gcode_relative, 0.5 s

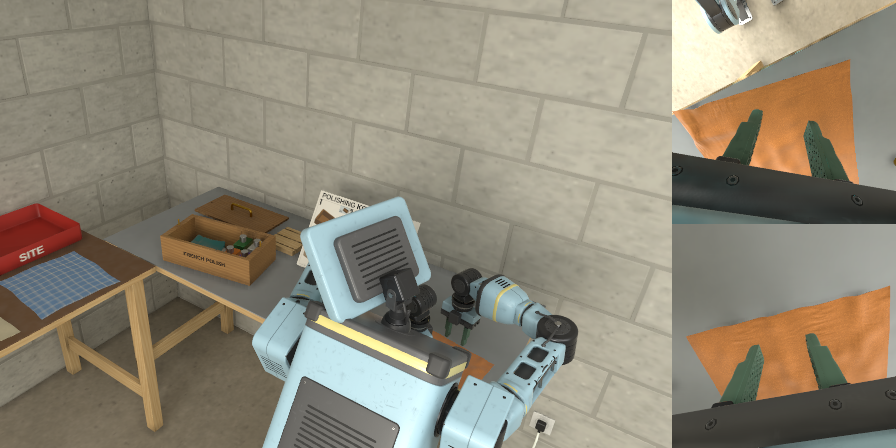R 530 -49 49, 0 0 -100, -19 -98 0, 47. L 342 15 70, 4 -2 -100, 63 77 1, 46. Base. Camera -804 -371 1137, 76 44 -48, 53 -85 6

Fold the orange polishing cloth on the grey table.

T2 G91 G1 X-8.1 Y-24.3 Z-13.6 A0.2 B1.5 C18.7 S46.1
